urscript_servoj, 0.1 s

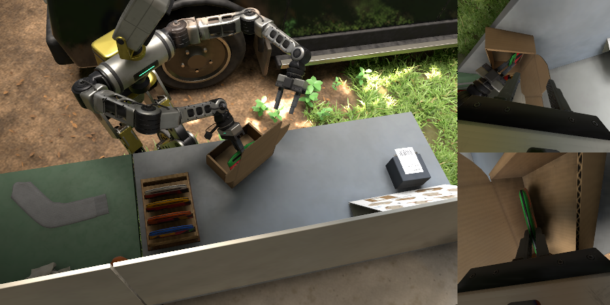R joints 105 -7 -116 80 60 -69 13, 552 86 843, 73 -3 -68, -68 3 -73, 9. L joints 102 58 -95 68 137 -69 -83, 576 284 969, 33 -71 -63, 94 17 30, 55. Torso joints 270. Base. Camera 993 -538 2146, -32 39 -87, 72 70 5
servoj([1.8400, -0.1274, -2.0176, 1.4050, 1.0536, -1.2047, 0.2233]) # right
rq_move(233) # right
servoj([1.7842, 1.0047, -1.6524, 1.1866, 2.3913, -1.1964, -1.4441]) # left
rq_move(127) # left
set_torso([0.270])
set_base([0.000, 0.000, 0.0000])

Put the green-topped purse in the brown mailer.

servoj([1.8375, -0.1208, -2.0052, 1.3903, 1.1203, -1.1929, 0.1759]) # right
rq_move(175) # right
servoj([1.7797, 1.0058, -1.6527, 1.1884, 2.3921, -1.1926, -1.4473]) # left
set_torso([0.272])
set_base([0.000, 0.000, -0.0003])
